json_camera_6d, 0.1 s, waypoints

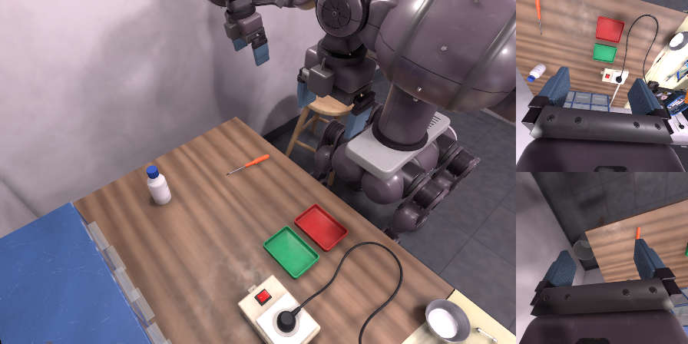R -19 -320 852, 20 60 78, 55 58 -59, 94. L 121 -101 541, 2 66 75, 64 57 -51, 94. Camera 1405, -2 -66 -75
{"right": {"position": [-0.019, -0.320, 0.852], "rotation": [0.809, -0.547, 0.218, 0.554, 0.584, -0.593], "gripper": 0.094}, "left": {"position": [0.121, -0.101, 0.541], "rotation": [0.765, -0.492, 0.416, 0.644, 0.568, -0.512], "gripper": 0.094}}

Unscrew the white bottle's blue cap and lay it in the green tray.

{"right": {"position": [-0.023, -0.309, 0.844], "rotation": [0.756, -0.592, -0.279, 0.307, 0.697, -0.648], "gripper": 0.094}, "left": {"position": [0.121, -0.101, 0.541], "rotation": [0.765, -0.492, 0.416, 0.644, 0.568, -0.512], "gripper": 0.094}}
